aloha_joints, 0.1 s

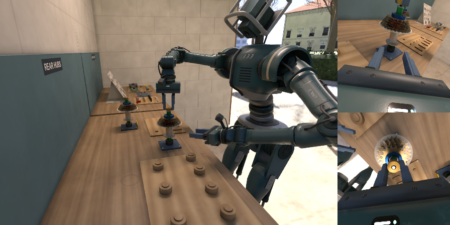R joints 100 16 -99 87 100 -84 0, 473 -20 194, 1 1 -100, 94 -34 0, 29. L joints 31 65 -81 125 -79 -20 -54, 379 93 95, 63 -76 -16, -77 -64 0, 48. Torso joints 467. Base. Camera 682 866 453, -22 -93 -30, -97 24 -2
[0.548, 1.131, -1.421, 2.187, -1.378, -0.350, -0.948, 0.43, 1.750, 0.281, -1.722, 1.518, 1.745, -1.467, -0.005, 0.26, 0.467, 0.000, 0.000, 0.000]

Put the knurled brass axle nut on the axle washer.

[0.549, 1.131, -1.421, 2.187, -1.376, -0.349, -0.949, 0.43, 1.774, 0.273, -1.756, 1.505, 1.783, -1.449, 0.505, 0.00, 0.467, 0.000, 0.000, 0.000]
